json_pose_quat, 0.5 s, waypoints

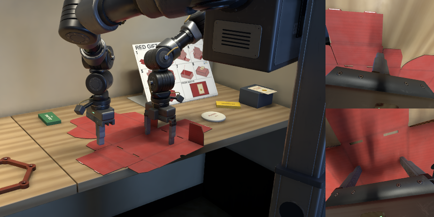R 450 -78 15, 0 0 -100, -100 8 0, 110. L 535 131 38, 0 0 -100, 97 -24 0, 0. Base. Camera -368 955 590, 58 -74 -33, -78 -62 4
{"right": {"position": [0.450, -0.078, 0.015], "rotation": [0.001, 0.677, -0.736, 0.001], "gripper": 0.110}, "left": {"position": [0.535, 0.131, 0.038], "rotation": [0.000, 0.789, 0.615, 0.001], "gripper": 0.000}, "base": [0.000, 0.000, 0.000]}

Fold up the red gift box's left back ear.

{"right": {"position": [0.450, -0.078, 0.002], "rotation": [0.001, 0.677, -0.736, 0.000]}, "left": {"position": [0.566, 0.160, 0.013], "rotation": [0.001, 0.801, 0.599, 0.002]}}
